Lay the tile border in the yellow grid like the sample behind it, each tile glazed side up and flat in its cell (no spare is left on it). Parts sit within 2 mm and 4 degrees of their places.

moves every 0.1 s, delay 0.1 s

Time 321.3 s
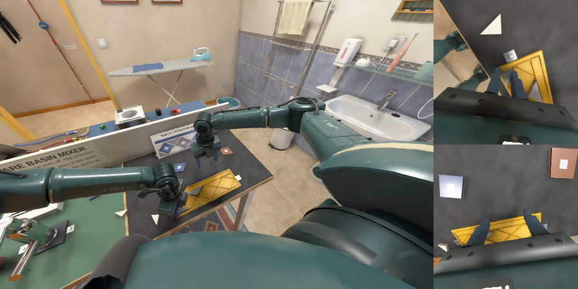C544 R488629356500600500588500547073e560558341 L462641309499600499516501599021e406552275

hold
L500501501
L501501501
hold
L501501500500500499510
L501501500500500499507
hold
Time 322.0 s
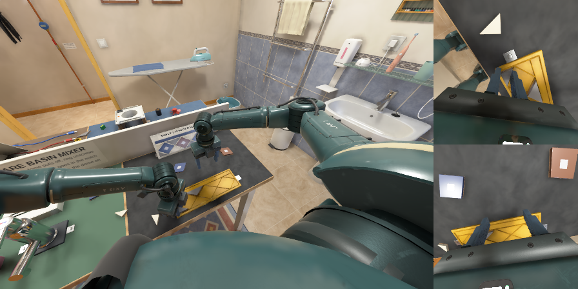C544 R488629356500600500588500547073e560558341 L462641309500600499516501599026e406552275

hold
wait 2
R507500512 L498486500500498500500
R515500525 L494474500500494501507
R522500534500501500500 L480473500500488501500
R525501540 L466479498500483500510
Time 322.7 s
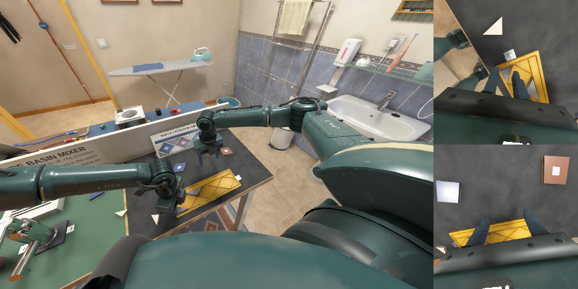C544 R491628361500600500588500547073e562558340 L461635310499600500512500599030e404549274

R526501542e505495500 L457488497500481500500
R525501540 L456496497500482500504
R522503535 L462500497500484500500
R518507528 L470501498499487500500
R512509519 L483500499499493500500
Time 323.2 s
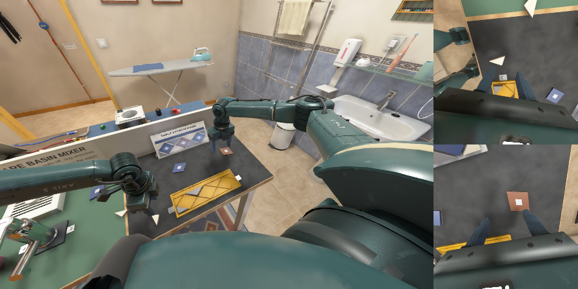C544 R505629382500600500588500547073e564557340 L440629308500600500479500598044e389544262

R507510512 L495500500500498501500
R504507506
hold
hold
hold
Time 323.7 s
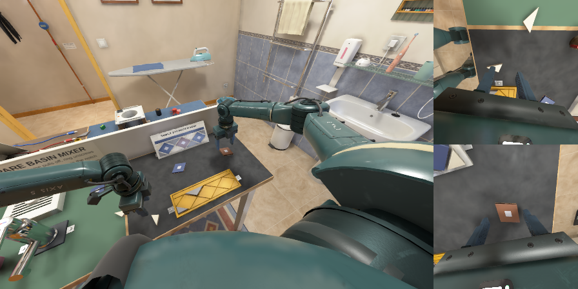C544 R509633388500600500588500547073e562559340 L436629308499600499472500596044e387544260

hold
R504507498500500499493
R507515495
R506518496500499500493
R503516498
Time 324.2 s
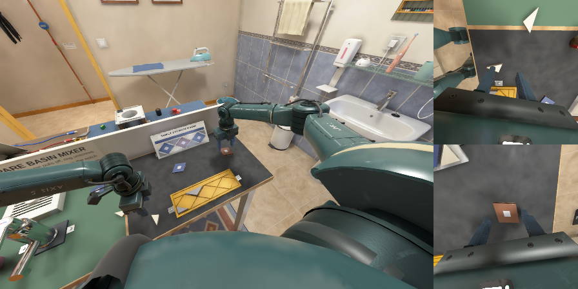C544 R510636387501600500588499547066e563560339 L436629308499600499472500596044e388544260

R501514499
R500511500
R500509500
R500506500
R500504500
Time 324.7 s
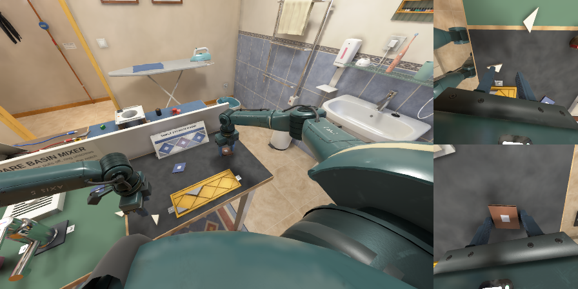C544 R511643387500600500588500547061e562563339 L436629308499600499473500596044e388544260

hold
R500504500
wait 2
R500499500
R500494501500500499493
hold
R500497500501500500493
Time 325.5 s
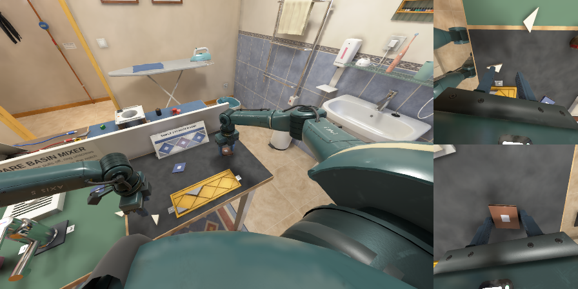C544 R511643387500600500588500548057e563563339 L436630308499600499473500596044e388544260

hold
R500500500500500500493
hold
R500499500500500500493
hold
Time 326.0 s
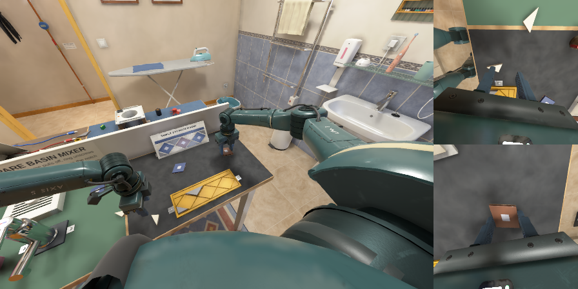C544 R511642387500600500588500548050e563563339 L436629308499600499473500596044e388544260

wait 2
R498487496500498500500e504491502
R495476488500494500500
R488477473500487500500
R482486458499480500500
R480492451499477500500
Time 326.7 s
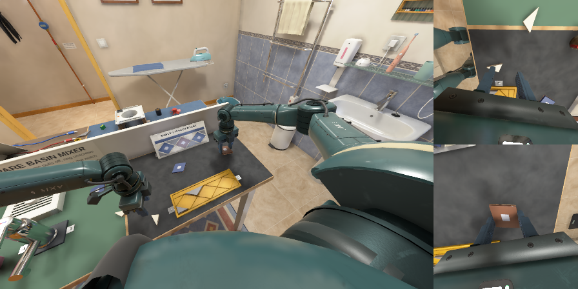C544 R508634381500600501582500557050e567558339 L436629308499600499472500596044e387544260

R479496450499477500500
R479499449499478500500e497499501
R479500449499478500500e493499502
R478501450499478500500e489501503
R480503452500478500500
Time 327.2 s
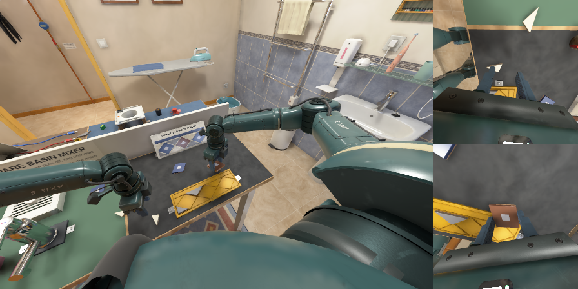C544 R497632353500600500551499586050e568558339 L436629308499600499472500596044e388544260

R482503458500480500500
R485504464499484500500
R489506473499488500500
R493507483500491500500
R496505492
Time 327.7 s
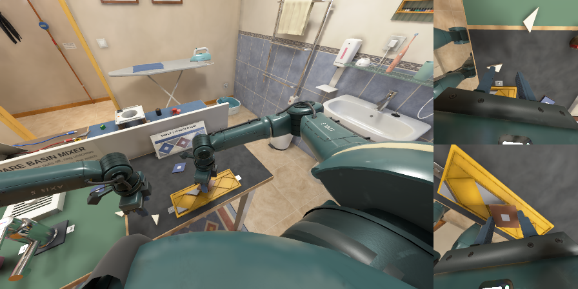C544 R488634332501600500519500598050e560561340 L436629308499600499473500596044e388544260

hold
R500500500
hold
hold
R504501499
R507503499
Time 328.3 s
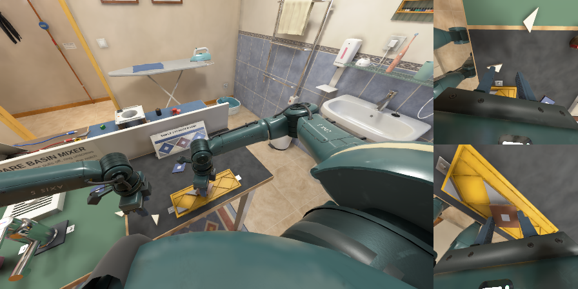C544 R487636329501600501515499599050e558562340 L436629308499600499473500596044e388544260

R507506499
R505507499
R502506499
R500505500
R500505500
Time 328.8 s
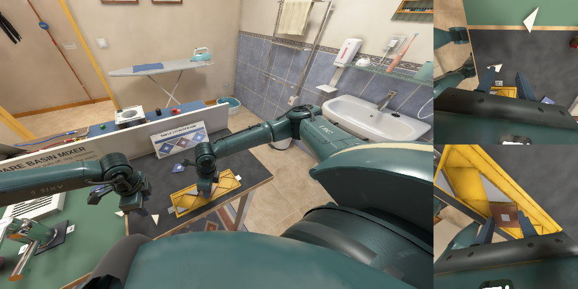C544 R490639329501600500515499599050e561563339 L436629308499600499472500596044e388544260

R500504500
hold
R501501500500500500510
R501501500500500500507
R500500500
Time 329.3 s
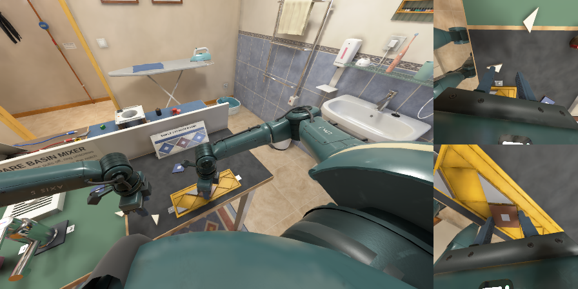C544 R490640329500600501515499599057e561563339 L436629308499600499472500596044e388544260

hold
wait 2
R495488497500503500500 L495488501
R487477492500507500496 L486478503
R472479485500513500500e473496505 L470481508e490486486
R458487478500518500494e457503503 L457490511
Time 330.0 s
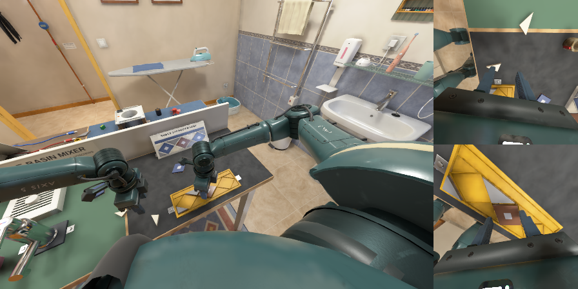C544 R487635327500600501520499598057e558562340 L433624308499600500472500596044e386541258

R452494475500521500500e450509499 L451496513
R451498473500522500497e449512494 L452500512
R452500473500521501500e449511490 L459500510
R454501474500520501500 L468500508
R459502478500518501500 L482500504
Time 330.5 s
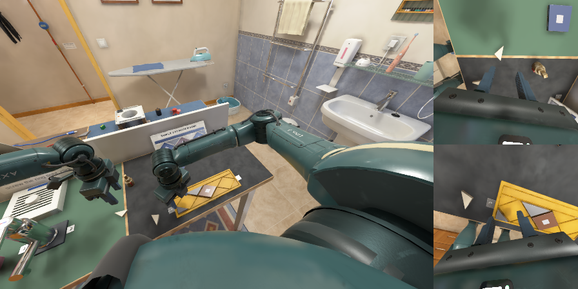C544 R462632314501600500556499583048e532566338 L409622314500600499472501596044e381540251

R465502481500516501497 L495500501
R474503486500512500500
R482504491500508500500
R491503495500504501500
hold
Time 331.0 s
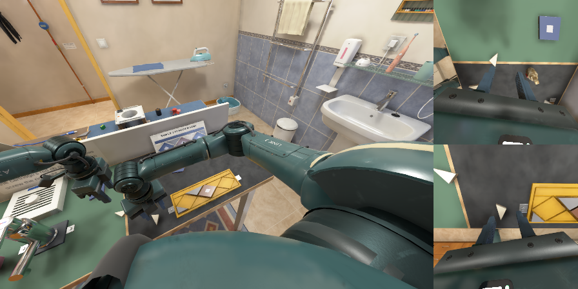C544 R445633304501600500576499565045e514571330 L404622315499600499472501596044e380540250

R500500500
R500500500500500500500
hold
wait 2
R499508501500499500492
R499515501
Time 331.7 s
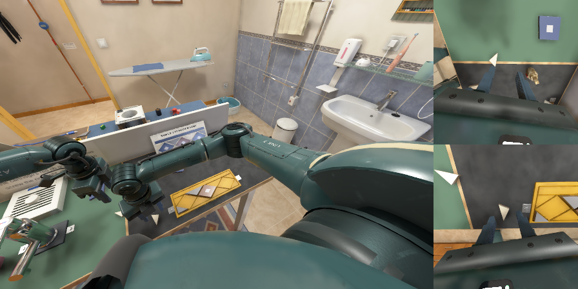C544 R444633304500600500576500564045e514571330 L404622315499600499472500596044e380540250

R499517500500499500492
R499515500
R500512500
R500508500
Re499498500
